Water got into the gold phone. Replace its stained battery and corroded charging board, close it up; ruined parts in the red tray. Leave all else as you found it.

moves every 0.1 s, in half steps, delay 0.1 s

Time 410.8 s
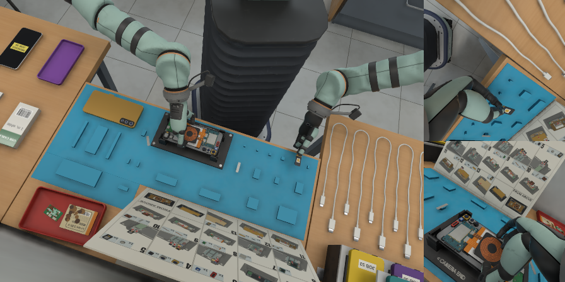C568 R496671321533594495472505404032t512509592i513570593m505537557e428616389 L572670310457506410505401491000t514465604i515456605m505462552e641593346

R500498502
R500496502502500500500
R500496500
Ri499503500
hold
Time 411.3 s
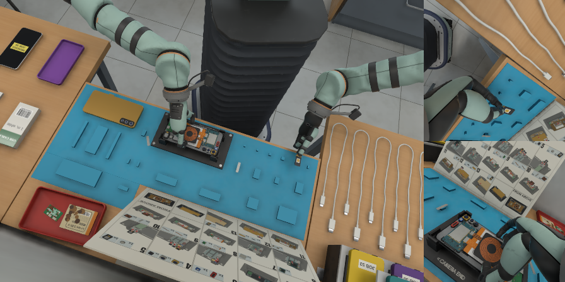C568 R496670321533594496472506404033t512509592i513572594m505537557e428616389 L572670310457506410505401491000t514465604i515456605m505462552e641593346

Ri500500499m500500501
Rt501500500m500500506
R500494502t501506499i501493498
R500492502500500502500t502511498i501488498m500500504
R502492502499500506500t501510499i501488499
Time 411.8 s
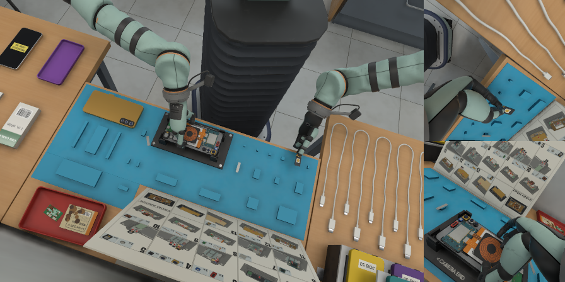C568 R496670321533594496472506404029t513511591i513569592m505537562e428616388 L572670310457506410505401491000t514465604i515456605m505462552e641593346

R502494502498500511500t500502499i500496499
R502498502499498515500t500508498i501492497m500500498
R502500502500498516500t500499500i500498500m500499500
R500500500500498516500t500499501m500500501
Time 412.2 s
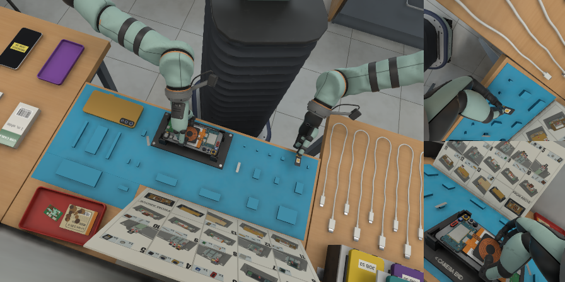C568 R496670321524597496473503404015t513520590i514558590m505537562e430618387 L572670310457506410505401491000t514465604i515456605m505462552e641593346

R500500500500498516500t500499500i500498500m500500501
R502498502499500515500t501509497i502490496m500500498
R502498502501500512500t501501500i500501500m500500499
R500498502500498510500m500500501
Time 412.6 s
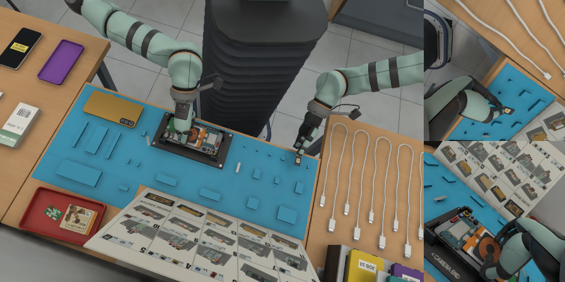C568 R496670321514599496473500404012t514521590i515555590m505536562e433620385 L572670310457506410505401491000t514465604i515456605m505462552e641593346

Rm500500501
hold
hold
R500498502
R500500502
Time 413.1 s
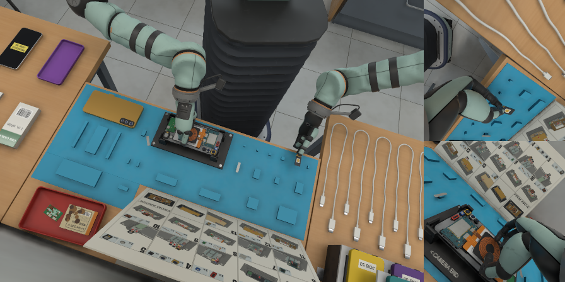C568 R496670321510599496474499403015t514520591i514559591m505536562e434621385 L572670310457506410505401491000t514465604i515456605m505462552e641593346

R500502502
R502502502
R502500502500502500500
hold
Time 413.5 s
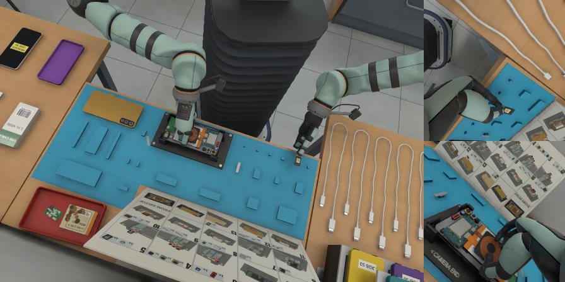C568 R496671321510599496474499404015t514520590i514559591m505536562e434622385 L572670310457506410505401491000t514465604i515456605m505462552e641593346

R500500502500504500500
R500500502500506500500
R500500502500506500500
R500500502500504500500t500500501i500499501
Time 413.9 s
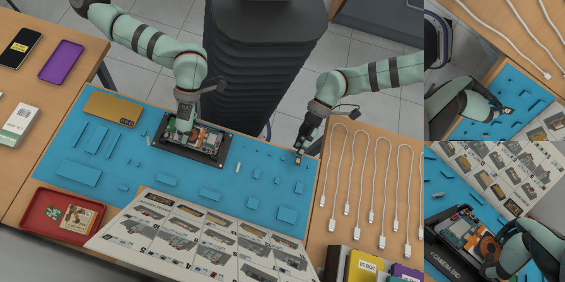C568 R496671321510599496470499405015t514520590i514559591m505536562e435623385 L572670310457506410505401491000t514465604i515456605m505462552e641593346

hold
hold
R500500502
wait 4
R500504502
R500506502
R500508502e497496495
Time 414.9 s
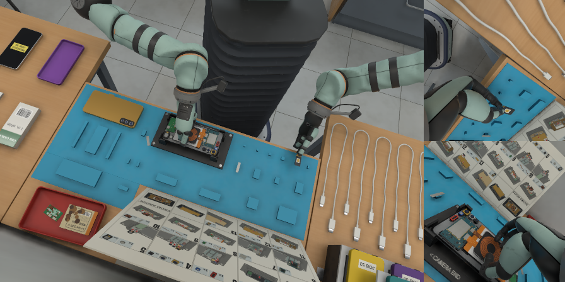C568 R496671321510599496469499405015t514520590i514559592m505536562e435623385 L572670310457506410505401491000t514465604i515456605m505462552e641593346

R500510502e497496495
R500514502e500502500
R500514502t501500501e502504502
R500514502i499500501e502504502
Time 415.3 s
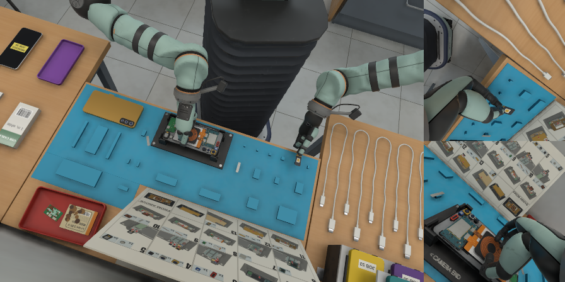C568 R496671321510599496469499405015t514520590i514559591m505536562e435623385 L572670310457506410505401491000t514465604i515456605m505462552e641593346

R500512502e502502502
R500502502t501500502e500502502
R500492502
R500484502
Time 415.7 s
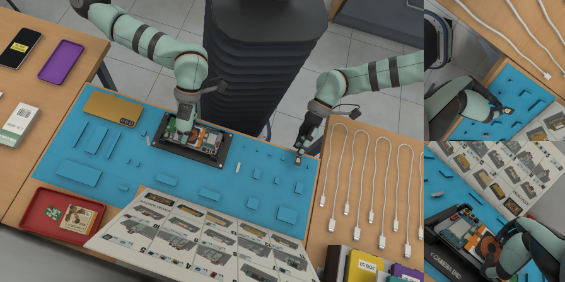C568 R496671321510599496469499405014t514521590i514559591m505536562e435622385 L572670310457506410505401491000t514465604i515456605m505462552e641593346

R500478502
R501482504498498500500t500500499i500500499
hold
R500496502500500500500
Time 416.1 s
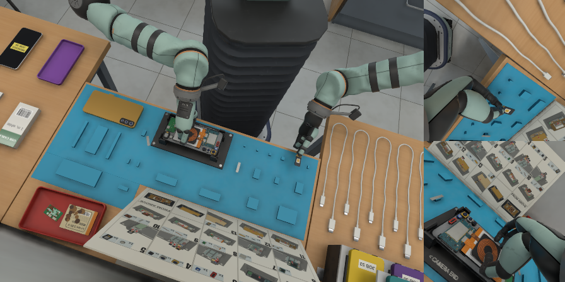C568 R496668321510599496470499405014t514520591i514559592m505536562e434622385 L572670310457506410505401491000t514465604i515456605m505462552e641593346

R500498500
hold
R506490499500500502500
R514484497501500504500
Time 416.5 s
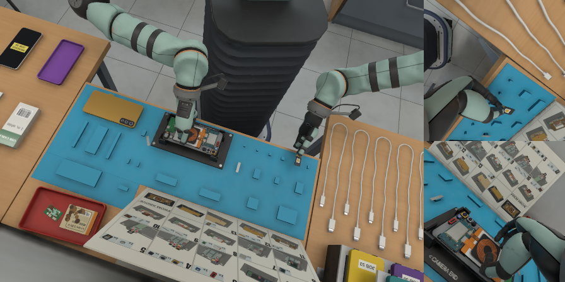C568 R496668321509599496470499405015t514520590i514559591m505536562e435622384 L572670310457506410505401491000t514465604i515456605m505462552e641593346

R519486492504500507500
R522492489505500511500
R520494489505500511500
R517494494504500509500
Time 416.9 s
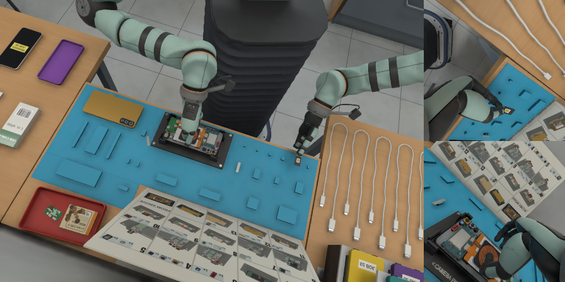C568 R500666318503600499470500405015t514520590i514559591m505536562e442627380 L572670310457506410505401491000t514465604i515456605m505462552e641593346

R510494498
hold
R500496502
hold
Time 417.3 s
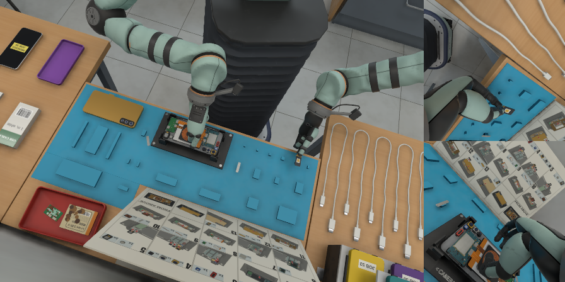C568 R501666318500600500470500405015t514520590i514559591m505536562e444628378 L572670310457506410505401491000t514465604i515456605m505462552e641593346

Ri500500501
Rt500498503i499503505
Rt500490511i498512512
Rt501478513i499523512
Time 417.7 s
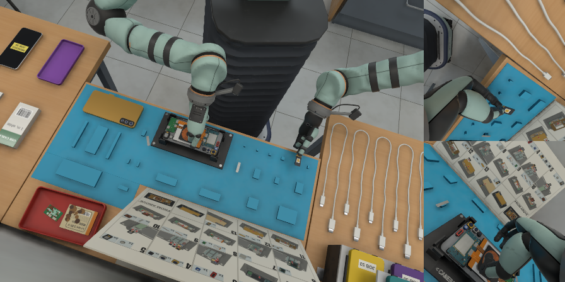C568 R501666318500600500470500405020t514517595i513563598m505536562e444628378 L572670310457506410505401491000t514465604i515456605m505462552e641593346

Rt501475509i500523507
Rt499480503i501517501
Rt498489500
Rt498495499
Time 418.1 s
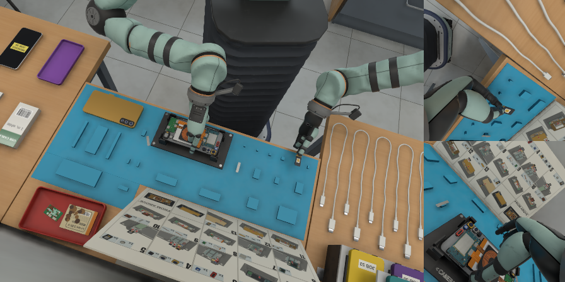C568 R501666318500600500470500405059t513491604i513589604m505536562e444628378 L572670310457506410505401491000t514465604i515456605m505462552e641593346

hold
Rt500506501i500498501
R506498499t500512501i500492501
R513496495t500516501i500489501
R518496490t500513500i500488500
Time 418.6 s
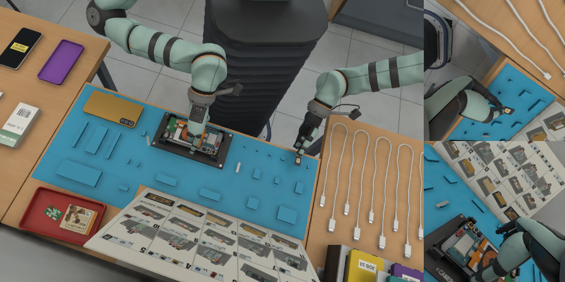C568 R502666317500600500470500405049t513498605i513583606m505536562e445629378 L572670310457506410505401491000t514465604i515456605m505462552e641593346

R522496489t500512500i500492499e518504480
R526494488t500513500i500492499
R531494483500498500500t500515500i500488500
R537496481i500487500
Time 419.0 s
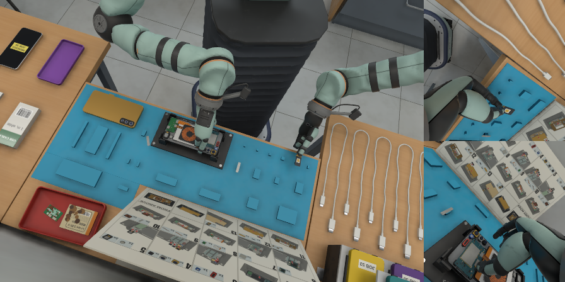C568 R507665314500600500470500405027t513514605i513571605m505536562e451630373 L572670310457506410505401491000t514465604i515456605m505462552e641593346

R538494479t500502500i500488500
R540494479498500500500t500502500i500495500
R542494476i500495500
R542494476t500508498i501492498
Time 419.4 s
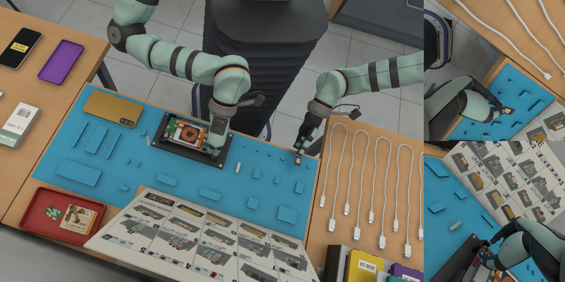C568 R515665310500600500471500404014t513521605i513559605m505536562e457632369 L572670310457506410505401491000t514465604i515456605m505462552e641593346

R540494479t500501500i500498500e536498469
R538494479t500506499i500494499
R535496482t501513496i502488496m500500498
R529502485498498500500t499498500i499502500m500501500
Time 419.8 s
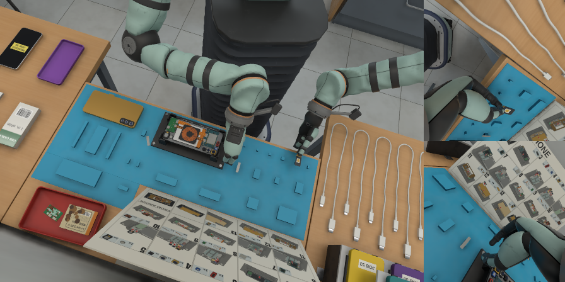C568 R524664304500600500471500404008t513525604i513554605m505536562e466632363 L572670310457506410505401491000t514465604i515456605m505462552e641593346

R522508489t499494501m500500501
R517516492
R509522496
R503522497i500501501
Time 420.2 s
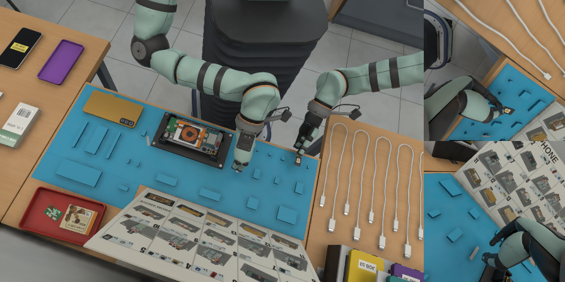C568 R530668301499600499472499404009t512524604i513555605m505536563e471632360 L572670310457506410505401491000t514465604i515456605m505462552e641593346

R502520500
R502516502
R500512502
R500506500
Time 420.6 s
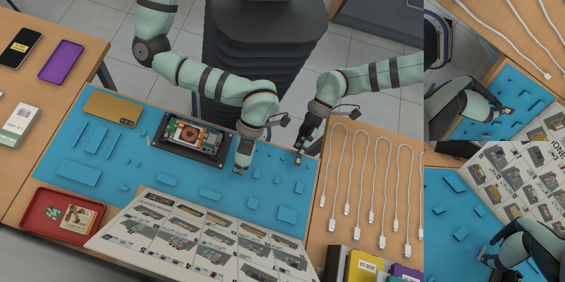C568 R531672300499600499472499404011t512523604i513556606m505536563e472632360 L572670310457506410505401491000t514465604i515456605m505462552e641593346

hold
hold
hold
R498504502
R498512500e497494495
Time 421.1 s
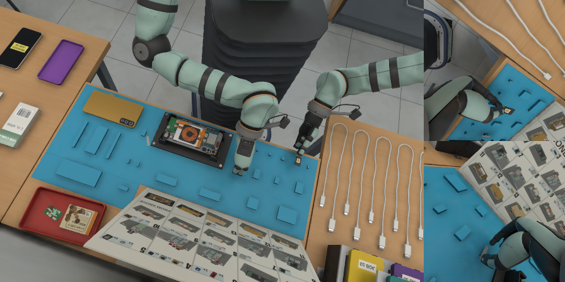C568 R531673300499600499472499404011t512523604i513556606m505536563e472632360 L572670310457506410505401491000t514465604i515456605m505462552e641593346

R498512500e498494492
R498506500
hold
R500500502
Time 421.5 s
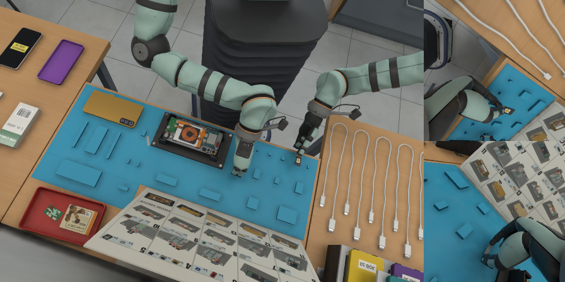C568 R530676300499600499472499404011t512523604i513556606m505536563e471631359 L572670310457506410505401491000t514465604i515456605m505462552e641593346

hold
hold
Rt501502501i500499500
Rt501504501
Rt501505500
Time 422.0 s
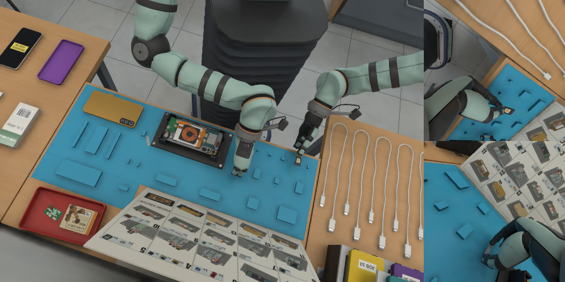C568 R531676300499600499472499404010t512523605i513556606m505536563e471631359 L572670310457506410505401491000t514465604i515456605m505462552e641593346

Rt500503499i500496499
Rt501506498i501492498m500500498
Rt501508498i501490498m500500497
Rt501508498i501491498
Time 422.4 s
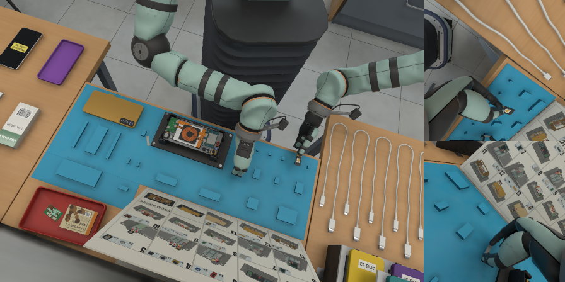C568 R531676300499600499472499404007t512525604i513553605m505536562e471631359 L572670310457506410505401491000t514465604i515456605m505462552e641593346

Rt501509498i501491498m500500497
Rt502511497i502490497m500500497
hold
Rm500500497
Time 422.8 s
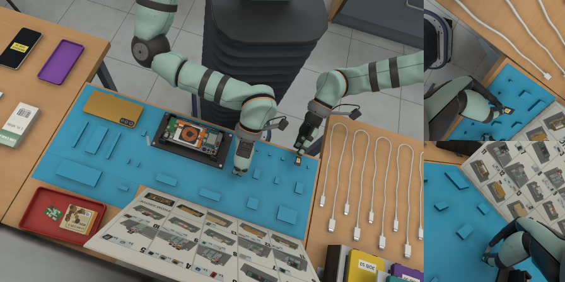C568 R531676300499600499472499404007t512525604i513553605m506536558e471631359 L572670310457506410505401491000t514465604i515456605m505462552e641593346

hold
hold
Rm500500498
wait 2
R498500502m500501498
R498498502
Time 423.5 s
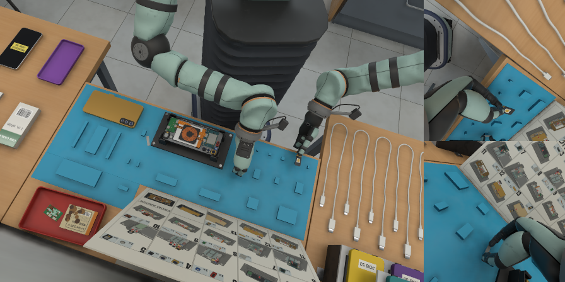C568 R531676300499600499472499404007t513525604i513553605m506537554e471631359 L572670310457506410505401491000t514465604i515456605m505462552e641593346

hold
R500496502
hold
R498494502
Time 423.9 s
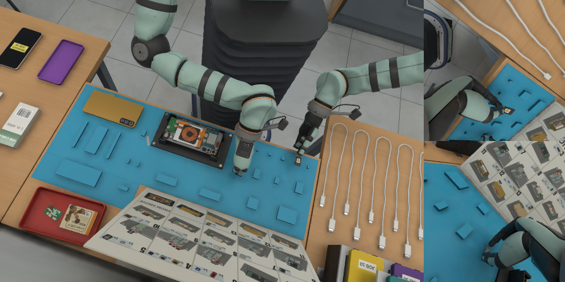C568 R531675300499600499472499404007t513525604i514553605m506538553e471632359 L572670310457506410505401491000t514465604i515456605m505462552e641593346

R498492502
hold
R500496500
R500496500
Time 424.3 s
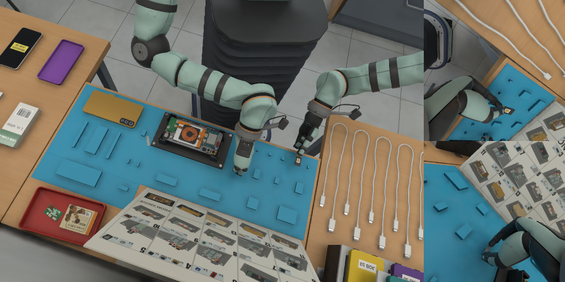C568 R530675300499600499472499404006t513526604i514552605m506538553e471632359 L572670310457506410505401491000t514465604i515456605m505462552e641593346

hold
hold
R498482502
R497468505t501509497i501492497
R494458508t501508498
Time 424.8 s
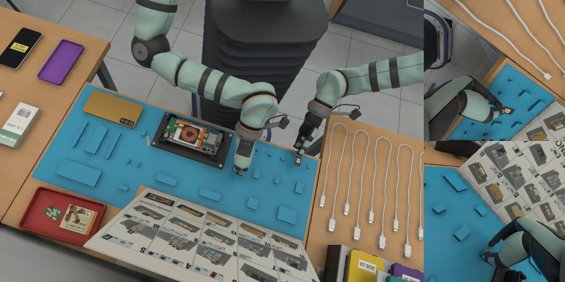C568 R530672300499600499471499404006t513526604i514552605m506538553e471632359 L572670310457506410505401491000t514465604i515456605m505462552e641593346

R488454511500502498500
R474464522499502494500e471500515
R457476534498500490500i500493498
R439488549497500488500
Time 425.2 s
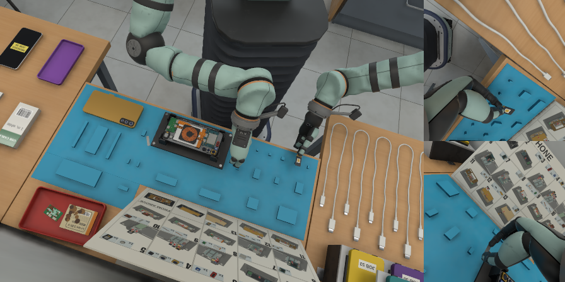C568 R525664305504600498471499404006t513526604i513552605m506538553e464632364 L572670310457506410505401491000t514465604i515456605m505462552e641593346

R426496556497500486500
R430500555497500486500
R439502549497502488500e422474553
R457510534498502492500
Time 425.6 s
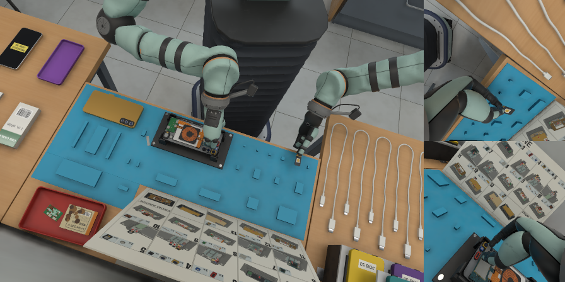C568 R510664316514599495470500405006t513526604i513552605m506538553e445629377 L572670310457506410505401491000t514465604i515456605m505462552e641593346

R476516522499500496500
R490510510
hold
hold
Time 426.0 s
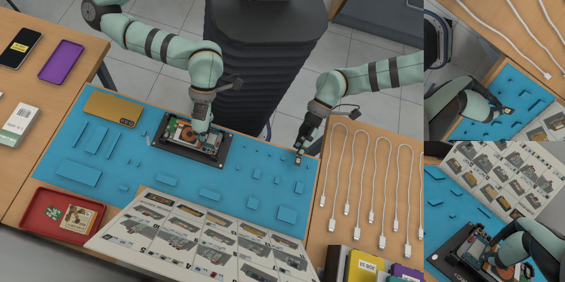C568 R507666318516599495470500405006t513526604i513552605m506538553e441627380 L572670310457506410505401491000t514465604i515456605m505462552e641593346

hold
R498498502500500498500
hold
R500500502500498498500
R500500502499498496500
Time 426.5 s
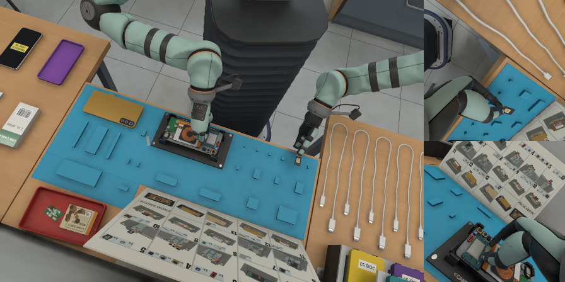C568 R507666319517598495471500404006t513526604i513552605m506538553e440626381 L572670310457506410505401491000t514465604i515456605m505462552e641593346

hold
R498498500499498496500
R498500500
hold
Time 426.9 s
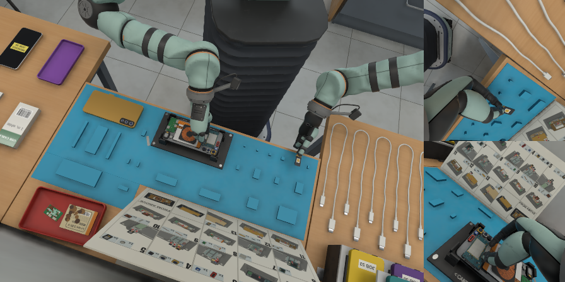C568 R506667318520598494472500404006t513526604i513552605m506538553e439625381 L572670310457506410505401491000t514465604i515456605m505462552e641593346

R500500502498500498500
R500502502
R500500502500500500500
hold
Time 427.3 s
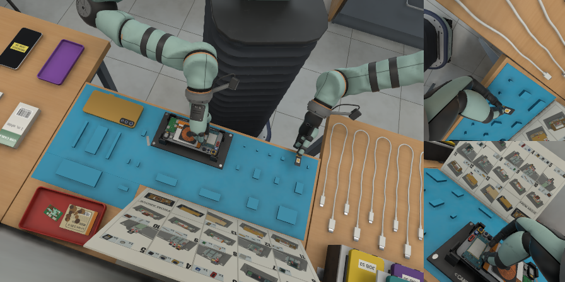C568 R506668318521598494472500404006t513526604i513552605m506538553e439625382 L572670310457506410505401491000t514465604i515456605m505462552e641593346

hold
Rt500507498
Rt500505499i501496499m500500502
Rt500501500i500499500m500499506
Rt500498500i500503500m500499508
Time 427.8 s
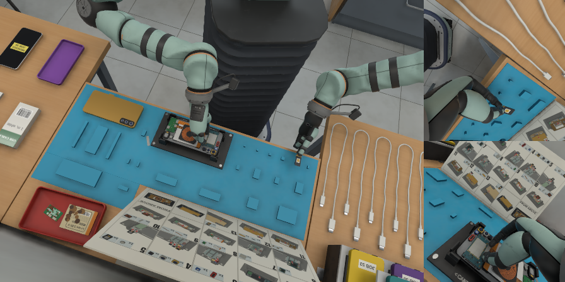C568 R506668318521598494472500404006t513526604i513552605m506537553e439625382 L572670310457506410505401491000t514465604i515456605m505462552e641593346

hold
R500494502t500497500i500503500m500500504
R500492502
R500494502501500504500m500500502
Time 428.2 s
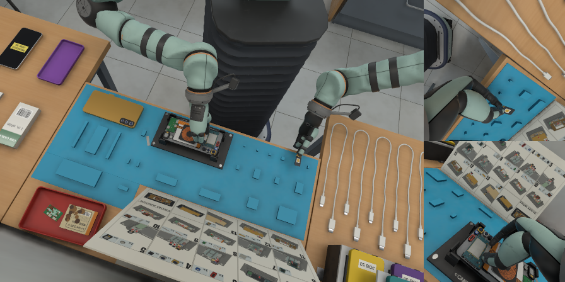C568 R506667318521598494472500404009t513524604i513555605m506536561e439625382 L572670310457506410505401491000t514465604i515456605m505462552e641593346

R502494502502500508500
R502494502503502512500t500501500i500499500
R504494501505502515500
R504494501505502515500
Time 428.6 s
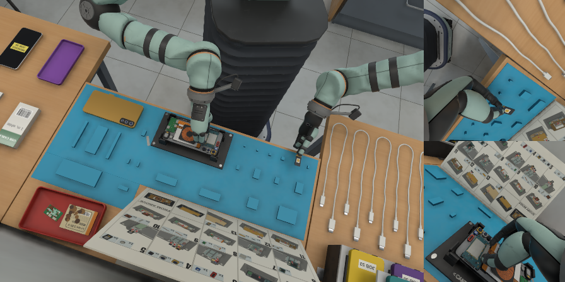C568 R506667318514599496471500404009t513524604i513555605m506536562e443627380 L572670310457506410505401491000t514465604i515456605m505462552e641593346

R504492501504502516500e525512482
R502494502504502516500
R502494500505502513500
hold
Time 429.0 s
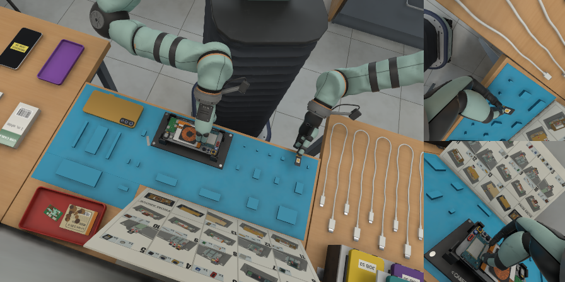C568 R507666318502600499470500405008t513524604i513554605m506536562e448630377 L572670310457506410505401491000t514465604i515456605m505462552e641593346

R500496502501500504500
hold
hold
Rt500503500i500499500
